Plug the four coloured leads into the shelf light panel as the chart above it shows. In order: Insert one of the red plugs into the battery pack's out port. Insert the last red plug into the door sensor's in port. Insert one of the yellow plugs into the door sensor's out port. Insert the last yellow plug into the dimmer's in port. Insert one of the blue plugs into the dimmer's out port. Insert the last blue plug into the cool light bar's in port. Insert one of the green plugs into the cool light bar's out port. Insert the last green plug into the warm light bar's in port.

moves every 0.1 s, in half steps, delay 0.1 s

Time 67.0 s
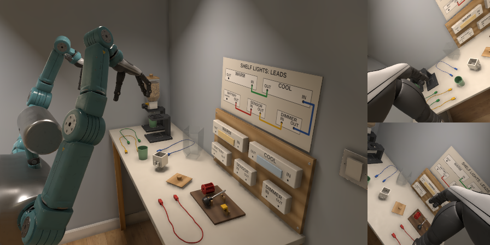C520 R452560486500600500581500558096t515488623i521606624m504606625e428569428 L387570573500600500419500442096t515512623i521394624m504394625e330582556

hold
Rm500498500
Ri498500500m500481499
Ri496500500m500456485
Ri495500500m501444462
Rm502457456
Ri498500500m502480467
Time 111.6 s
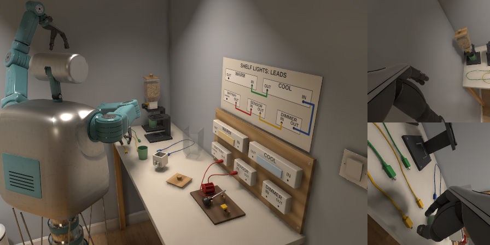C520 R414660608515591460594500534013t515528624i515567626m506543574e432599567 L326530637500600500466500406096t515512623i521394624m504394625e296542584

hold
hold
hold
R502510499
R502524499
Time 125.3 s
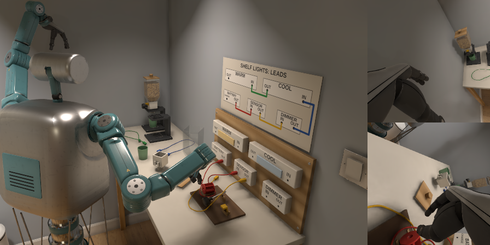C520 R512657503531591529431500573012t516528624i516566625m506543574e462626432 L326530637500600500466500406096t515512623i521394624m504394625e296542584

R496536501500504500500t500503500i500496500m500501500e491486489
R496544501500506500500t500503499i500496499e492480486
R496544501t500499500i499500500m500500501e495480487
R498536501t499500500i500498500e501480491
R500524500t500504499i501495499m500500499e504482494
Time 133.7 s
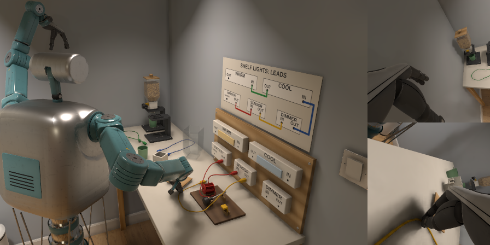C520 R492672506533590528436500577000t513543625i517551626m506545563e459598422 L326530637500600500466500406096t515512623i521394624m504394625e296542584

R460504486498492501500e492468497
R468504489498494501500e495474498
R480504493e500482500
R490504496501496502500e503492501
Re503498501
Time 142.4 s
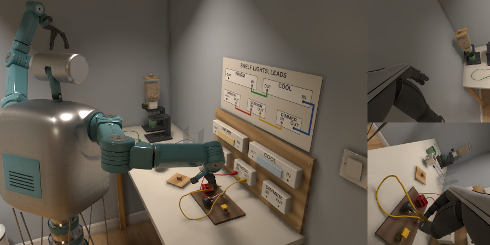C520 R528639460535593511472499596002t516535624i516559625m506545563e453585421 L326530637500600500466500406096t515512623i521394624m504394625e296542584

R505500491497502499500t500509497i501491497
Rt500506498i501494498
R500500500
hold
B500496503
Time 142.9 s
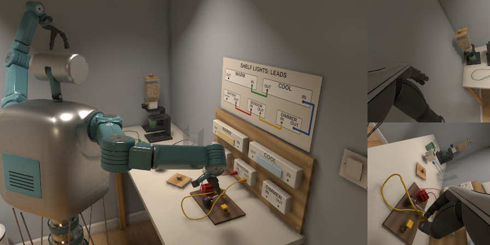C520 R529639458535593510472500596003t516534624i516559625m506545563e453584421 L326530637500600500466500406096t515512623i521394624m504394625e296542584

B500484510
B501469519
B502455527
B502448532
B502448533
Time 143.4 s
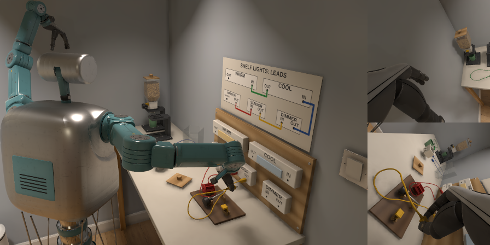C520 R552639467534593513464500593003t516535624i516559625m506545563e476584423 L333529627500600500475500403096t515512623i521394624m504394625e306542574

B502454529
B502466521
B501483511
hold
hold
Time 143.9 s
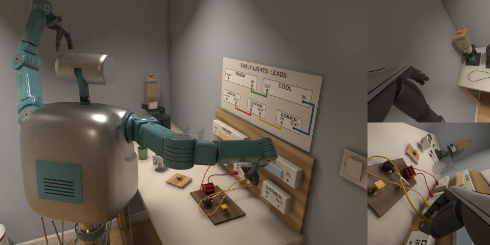C520 R564639474533593515459500591003t516535624i516559625m506545563e495584426 L338530622500600500480500402096t515512623i521394624m504394625e316542565

hold
hold
hold
hold
R500500500
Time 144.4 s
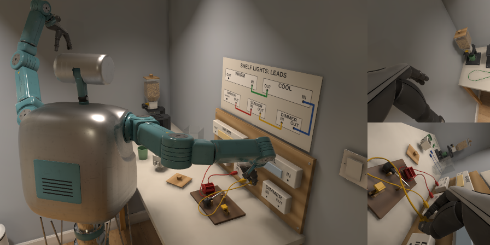C520 R564639474534593515459500591003t516535624i516559625m506545563e494584426 L337530622500600500480500402096t515512623i521394624m504394625e316542565

R503512497
R507528491
R512548487
R516562485
R521562487
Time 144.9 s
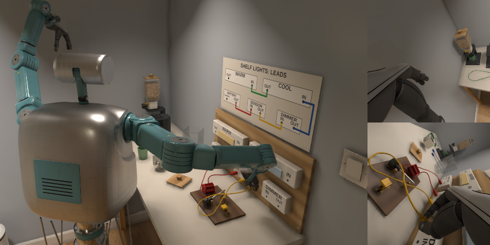C520 R567650471534593515459500591003t516535624i516559625m506545563e497590426 L337530622500600500480500402096t515512623i521394624m504394625e316542565

R523550493
R519532499t499507498i501492498
R513516501t499506498i501493498
hold
hold
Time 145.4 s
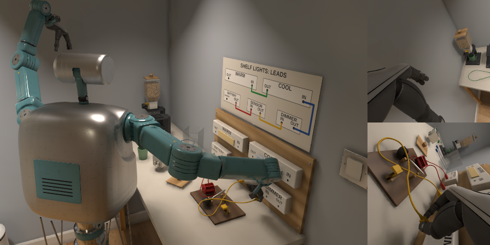C520 R570656471533593515459500591003t515534624i516559625m506545563e501595429 L337530622500600500480500402096t515512623i521394624m504394625e316542565

R500500500
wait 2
R505500502
R511500506499502503500
R512500508
R511500506
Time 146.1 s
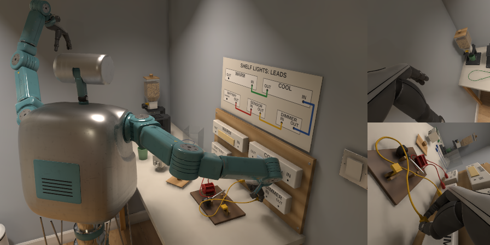C520 R572656472533593514460500592003t515534624i516559625m506545563e502595430 L337530622500600500480500402096t515512623i521394624m504394625e316542565

R510500504
R510500504
R510500504502498499500
R510500504501496497500t500508498i501492497
Rt500510497i502490497
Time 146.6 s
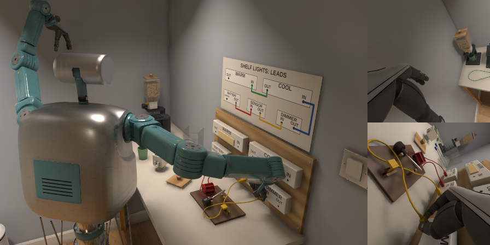C520 R574656472533593515459500591003t516534624i516559625m506545563e505595431 L337530622500600500480500402096t515512623i521394624m504394625e316542565

Rt500512496i502488496
R503500503500500500500t499514495i502487495
Rt499515495i502485494
Rt500516495i503484494
R506500504501498497500t500522492i504479491m500500501
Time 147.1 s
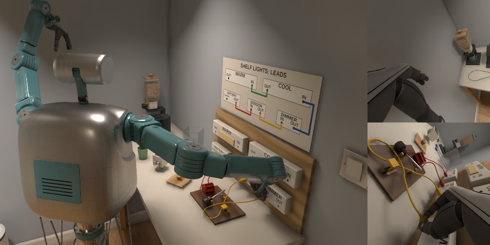C520 R574656472532593515458500591002t517535624i516558625m506545563e505595432 L337530622500600500480500402096t515512623i521394624m504394625e316542565

R513500506501490497500t503534483i507467482
R518500508503482497500t503539478i507462476
R519502510503480497500t503540477i508461475
R519504510500482496500
R515502511500486496500m500500499
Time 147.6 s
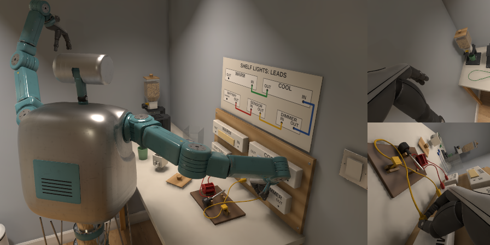C520 R576656473532593520447500585000t519537623i516558625m507545563e509597435 L337530622500600500480500402096t515512623i521394624m504394625e316542565

R515502511501490497500t500538478
R518502512
R515502511501500497500t501538477e512496508
R510502509501508497500e494492496
R505502507502518499500
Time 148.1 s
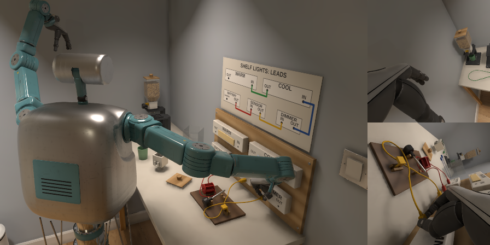C520 R576656473531593521443501583000t521538623i516559625m507545562e510596436 L337530622500600500480500402096t515512623i521394624m504394625e316542565

R497500503501526502500
R494500500501528502500
R496500500500520500500
hold
Rt504539477
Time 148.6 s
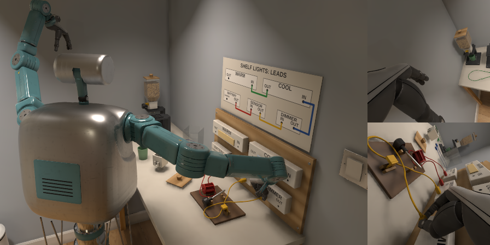C520 R576656473534593515459500591000t518537623i516559625m507545562e505595432 L337530622500600500480500402096t515512623i521394624m504394625e316542565

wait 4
R497500499
R497500497
hold
hold
Rt504529486i506471485
R497498499t501509497i501491497
Rt500499500i500501500
Rt500499500i500501500
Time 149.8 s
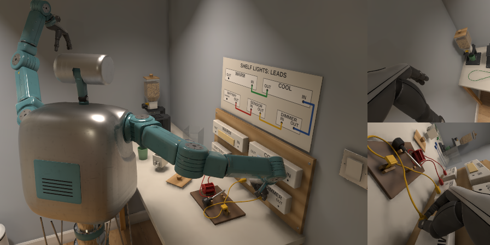C520 R575656473534593515460500591002t518536624i516560625m507545562e505595432 L338530622500600500480500402096t515512623i521394624m504394625e316542565

Rt500499500i500501500
Rt500498500i500501500
Rt500493500i500505500m500500502
Rt499492500i500507500m500499505
Rt499495500i500505500m500497506
Rt498498501i499501500m500499507
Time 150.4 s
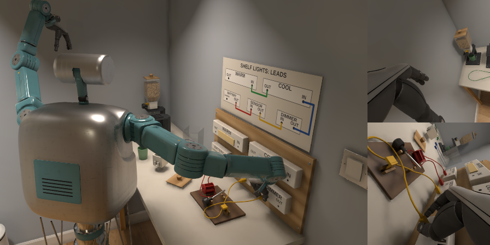C520 R575656473534593515460500591013t517528624i516567625m507544566e505595432 L337530622500600500480500402096t515512623i521394624m504394625e316542565

Ri500499500m500500506
Rm500502504
Ri500499500m500500502
Rm500500502
hold
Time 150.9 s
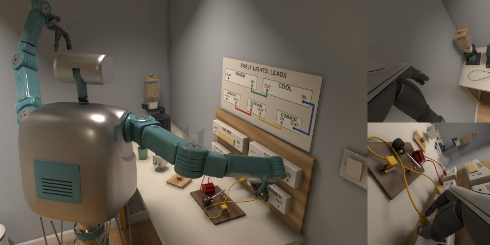C520 R575656473534593515460500592013t515527625i515567625m507543573e505595432 L337530622500600500480500402096t515512623i521394624m504394625e316542565

Re502510499
R501500502e497534499
Re496552500
R500500500e497560503
Re497562510
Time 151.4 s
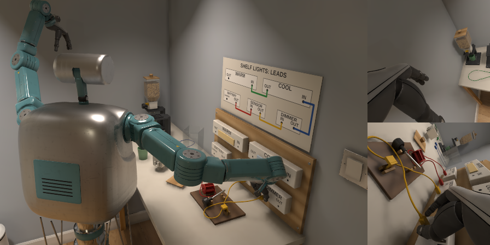C520 R575656473534593515460500591013t515527625i515566625m507543574e504604432 L337530622500600500480500402096t515512623i521394624m504394625e316542565

Re500564515
Re500578522
R500500500e500604532
Re503584535
Re510558535
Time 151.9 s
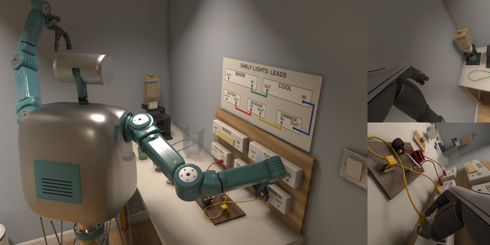C520 R575656473534593515460500592013t515527625i515566625m507543574e504620437 L338530622500600500480500402096t515512623i521394624m504394625e316542565

Re511554539
Re514546540
hold
hold
hold
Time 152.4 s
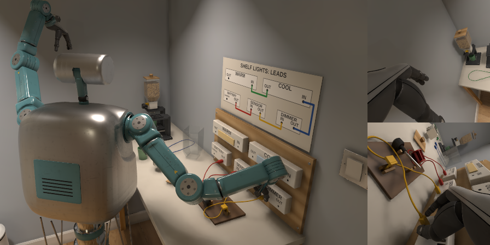C520 R575656473534593515460500592013t515527625i515566625m507543574e505629444 L337530622500600500480500402096t515512623i521394624m504394625e316542565

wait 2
R498490501
R496476500500502500500
R489450504500506500500e496484484
R480428515500512500500e488480477
R464414534500524500500
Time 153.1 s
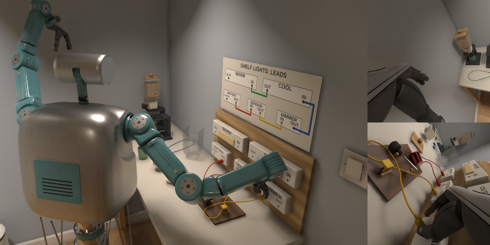C520 R573646474535593513464500593013t515527625i515566625m507543574e504626441 L337530622500600500480500402096t515512623i521394624m504394625e316542565

R453414554500538500500
R444426574502550499500
R439442589503558501500e481516495
R436458599503560501500e494510502
R436468603502560499500e512498508
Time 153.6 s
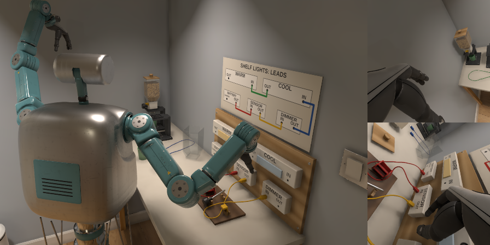C520 R559629493537593496508501600013t515527625i515566625m507543574e499628438 L337530622500600500480500402096t515512623i521394624m504394625e316542565

R438476607502556499500e535480516
R441482610502554499500e561462529
R443488611503550501500e583448551
R443494611503546501500e596420567
R446498612502540499500e600402587
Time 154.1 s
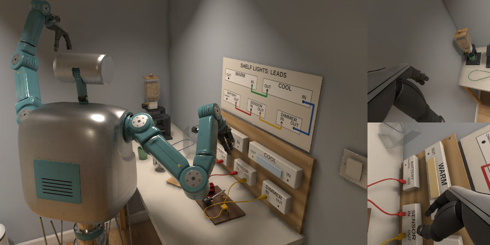C520 R545624518534592481548501588013t515527625i515566625m507543574e516616448 L337530622500600500480500402096t515512623i521394624m504394625e316542565

R446504612500538500500
R446508612501536502500
R445512609502536499500
R435516602502538499500
R426520595500538500500e510414670 Le501500502
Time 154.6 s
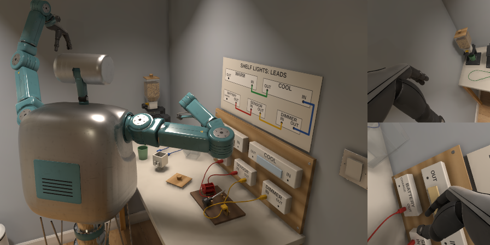C520 R529627548525592469577500564013t515527625i515566625m507543574e535592485 L337530622500600500480500402096t515512623i521394624m504394625e316542565

R417526583500542500500e484408668
R412526570502548499500e458412664
R401534555500550500500e443432652
R395540544500552500500e424440643
R393544534500552500500e412450628
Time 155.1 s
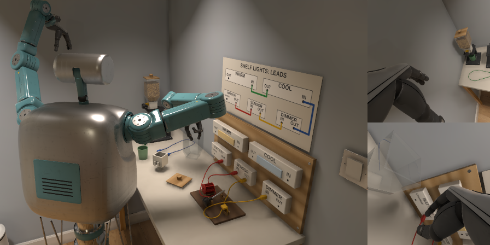C520 R507634563513591461595500532013t515527625i515566625m507543574e523572526 L337530622500600500480500402096t515512623i521394624m504394625e316542565

R393544530502554499500e415474610
R400550536501558502500e421512599
R412554549501562502500
R433556568498562501500
R451554582499562503500
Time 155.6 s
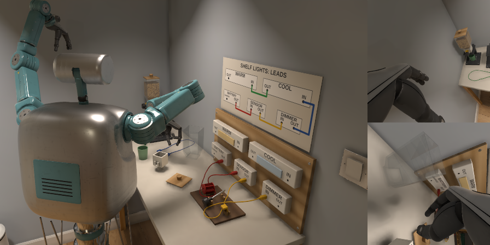C520 R482647574492591459598499480013t515527625i515566625m507543574e502575552 L337530622500600500480500402096t515512623i521394624m504394625e316542565

R473550588501558502500
R492546592500552500500
R504536580500542500500
R509526561503528501500
R508514536503516501500
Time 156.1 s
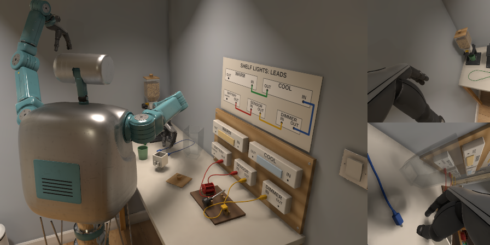C520 R476659597473590466578500437013t515527625i515566625m507543574e486591563 L337530622500600500480500402096t515512623i521394624m504394625e316542565

hold
R503500503
hold
R503500501
hold
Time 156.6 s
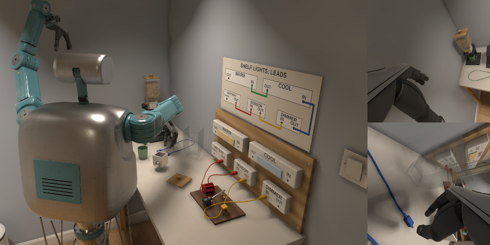C520 R477660599472590468576500435013t515527625i515566625m507543574e484593564 L337530622500600500480500402096t515512623i521394624m504394625e316542565

hold
R500512500
R501524497500498500500
R501540497500496500500
R501546497500496500500
R501542497
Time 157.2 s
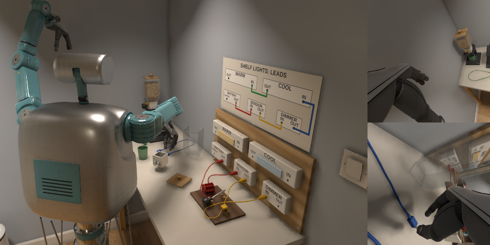C520 R477666598473590467577500437013t515527625i515566625m507543574e483598564 L337530622500600500480500402096t515512623i521394624m504394625e316542565

R500530500t500504500i500497500
R500520500t500506500i500495500
R500514500
R500508500t500506500i501495500
Rt500505500i501495500
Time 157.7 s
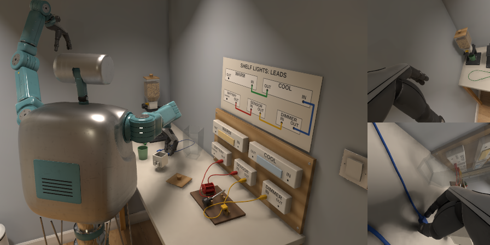C520 R477672598473590467578500437005t515533625i515561625m507543574e481601564 L337530622500600500480500402096t515512623i521394624m504394625e316542565

Rt500506500i500495500
Rt500504499i500497499
Rt501510496i502490496m500500498
Rt502517493i503484493m500500497
Rt502516494i503485494
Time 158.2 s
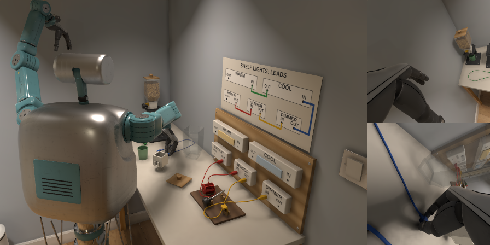C520 R477672598473590467578500437001t515536624i516559625m507544572e481601564 L337530622500600500480500402096t515512623i521394624m504394625e316542565

Rt501510497i501491497m500500497
Rt501507498i501493498m500500497
Rt501509497i501491497m500500497
Rt501508498i501492498m500500497
Rm500500497
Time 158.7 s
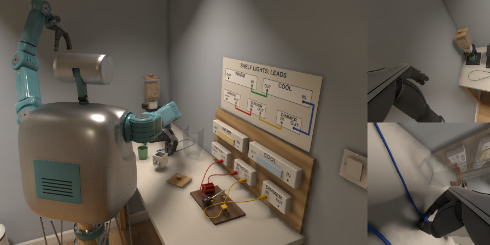C520 R477672598473590467578500437002t515535624i516559625m507544567e481601564 L337530622500600500480500402096t515512623i521394624m504394625e316542565

Rm500500497
R500496500500498500500i501493498m500500497
R499486498500496500500e504480500
R503462492502486499500m500501498
R507432484502472499500
R508408473500458500500
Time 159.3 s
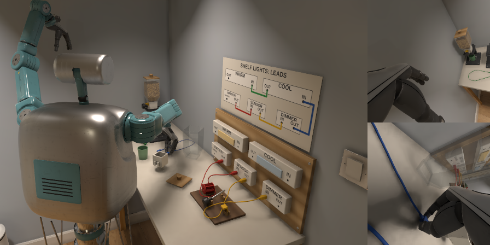C520 R477667597476591466582500443002t515535625i516559625m507544564e486593563 L337530622500600500480500402096t515512623i521394624m504394625e316542565

R511394463498444501500t501509497i501492497
R513390456498436501500e548398459
R514392454500434500500t502511496i502490496e540400454
R513396452499434498500t502513496i502488496e530396445
R513400452497434499500t501514495i502486495e530404436
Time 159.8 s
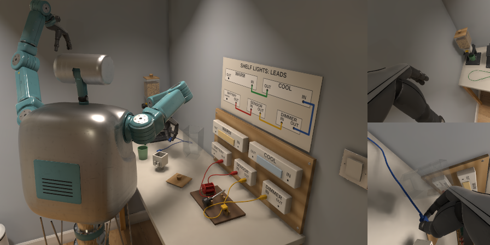C520 R482637586499591459600500498002t515536624i516560625m507545563e498567552 L337530622500600500480500402096t515512623i521394624m504394625e316542565

R515404451497434499500t501516494i502484494e536422429
R517404450498434501500t502517494i503483494e537426416
R520406449498434501500e538430403
R525408445498434501500m500500499e547450393
R533412442500434500500e565482383
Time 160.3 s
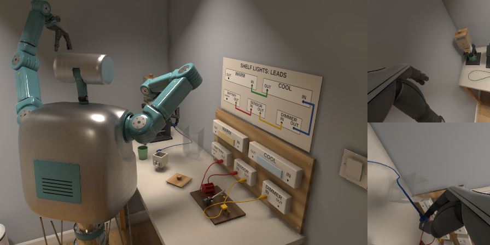C520 R488612573523591465584500554001t515536624i516559625m507545563e508548529 L337530622500600500480500402096t515512623i521394624m504394625e316542565

R544418437500436500500e579516375
R557424432499436498500e587550368
R570434429497438499500e590594371
R582450426497444499500e581634385
R592472424497452499500e560654398
